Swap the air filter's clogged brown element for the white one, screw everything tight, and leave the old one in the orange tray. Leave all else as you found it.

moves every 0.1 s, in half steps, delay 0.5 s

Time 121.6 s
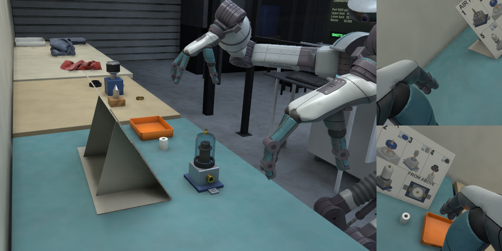C519 R510564552501600500401501485119t521486652i530630654m506630655e567553658 L555565388501600500599499514119t521513652i530370654m506370654e661588377

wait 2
Li501500500m501500500
Li503500500m502500500
Lm503500500
Li502499500
hold
Li501500500
hold
Li500503501
L493498515t500497501i500506501m500504500e503484494
L480494538t500493501i500509501m500507500e499468489
L466488567500498500500t500490501i500510500m500510500e484454488
L453484589501496502500t500490500i500510500m500510500e454464500
L447484599t500490500i500510500m500511500
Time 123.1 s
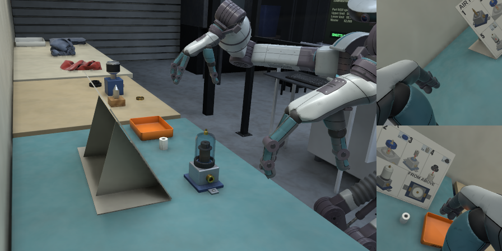C519 R510564552501600500401501485119t521486652i530630654m506630655e567553658 L555565388501600500599499514119t521514652i534370654m509370654e661588377

L443486604501498502500t500490500i500504500m500511500e416486521
L441490605501498502500t500494500i500504500m500505500e415482524
L443490604t500495500i500504500m500505500e421472523
L443492604501498502500t500496500i500501500m500502500e417480532
L445494603501496502500t500488500i500504500m500506499e423472531
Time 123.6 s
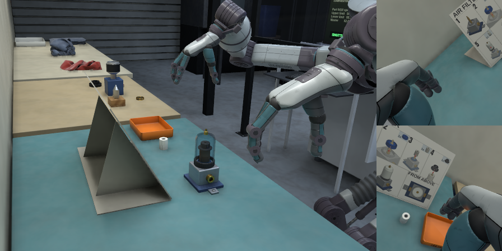C519 R510564553501600500401501485119t521486652i530630654m506630655e567553658 L548563402501600500599499516097t522501653i533386655m509382654e657581375

L444502606t500499500i501500500m500501500e423476535
L446506605501498502500i500501500e422484540
L447510604501498502500e424486544
L451514602e430482543
L459516591501498502500e443486538
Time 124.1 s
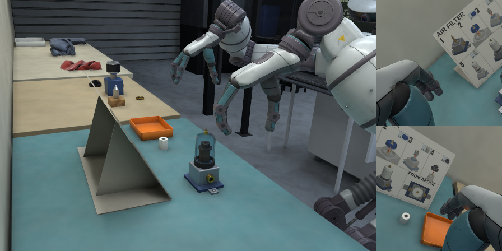C519 R510564552501600500401501485119t521486652i530630654m506630655e567553658 L534560425501600500598499518080t522492653i533392655m509392654e635576381

L470520571501498502500e454502537
L482514542
L493508515
hold
hold
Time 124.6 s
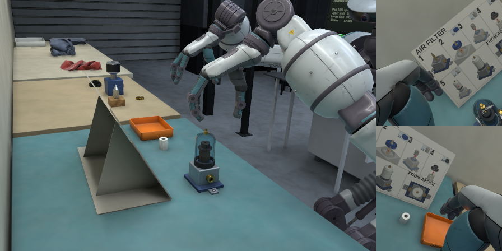C519 R509564552501600500401501485119t521486652i530630654m506630655e567553658 L519562453500600500598500520077t521491653i533393655m509393654e616571391

hold
L499520519
L498542538t500498500m500502500
L497562545t500495500i500504500m500505500
L498566538t500495500
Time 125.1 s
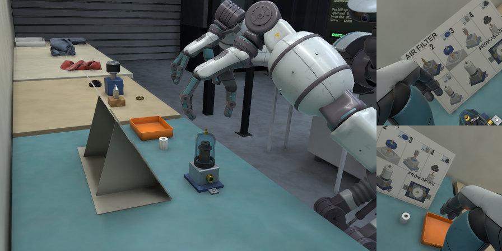C519 R510564552501600500401501485119t521486652i530630654m506630655e567553658 L516565461500600500598500521078t521491653i533393655m509393654e609572396

L499572523t500496500i500504500m500504500
L500572512t500497500i500501500m500501500e518530495
L500564500t500488499i500505499m500506499
L500552500t500499500i500502500m500503500
L500532500t500498500i500505500m500505500
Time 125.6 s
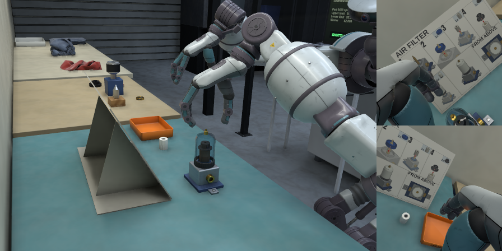C519 R509564553501600500401501485119t521486652i530630654m506630655e567553658 L516573467500600500598500521072t522488653i533395655m509396654e608575398

L500512500t500498500i500505500m500504500
Lm500505500
Lt500496500i500505500m500505500
L500500500t500497500i500505500m501500500
L500502500t500501500i501500500m500501500
